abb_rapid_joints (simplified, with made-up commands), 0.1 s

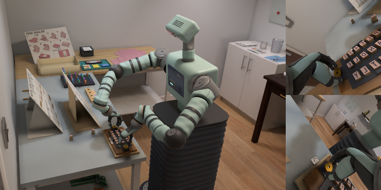R joints 76 29 -79 74 149 -125 -88, 421 -94 55, 0 0 -100, -98 -20 0, 30, tips 12 18 105, 20 61 106, 6 61 106. L joints 57 43 -74 123 61 -117 138, 420 104 55, 1 0 -100, -98 -19 -1, 30, tips 13 -18 105, 20 -60 105, 6 -60 105. Torso joints 249. Base. Camera 849 1286 970, -36 -82 -44, -93 37 5
T_ROB_R: MoveAbsJ [76.3,29.3,-78.7,74.1,148.8,-125.3,-87.7], v10, fine, tool0;
T_ROB_R: g_MoveTo 30.4;
T_ROB_R: Set_thumb [12.4,18.0,105.0];
T_ROB_R: Set_index [20.3,60.7,105.5];
T_ROB_R: Set_middle [5.9,61.1,105.8];
T_ROB_L: MoveAbsJ [57.3,43.3,-73.8,123.2,60.7,-116.6,138.2], v10, fine, tool0;
T_ROB_L: g_MoveTo 29.7;
T_ROB_L: Set_thumb [13.1,-18.0,104.6];
T_ROB_L: Set_index [20.0,-60.4,105.1];
T_ROB_L: Set_middle [5.7,-60.2,105.3];
Set_torso [248.6];
Set_base [0.0,0.0,0.0];

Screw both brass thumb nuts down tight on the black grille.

T_ROB_R: MoveAbsJ [76.4,29.3,-78.8,74.1,148.8,-125.2,-87.5], v10, fine, tool0;
T_ROB_R: g_MoveTo 24.0;
T_ROB_R: Set_thumb [12.4,23.0,105.0];
T_ROB_R: Set_index [20.3,56.7,105.5];
T_ROB_R: Set_middle [5.9,57.1,105.8];
T_ROB_L: MoveAbsJ [57.3,43.3,-73.8,123.1,60.8,-116.5,138.1], v10, fine, tool0;
T_ROB_L: g_MoveTo 25.8;
T_ROB_L: Set_thumb [13.1,-21.0,104.6];
T_ROB_L: Set_index [20.0,-58.4,105.1];
T_ROB_L: Set_middle [5.7,-57.2,105.3];
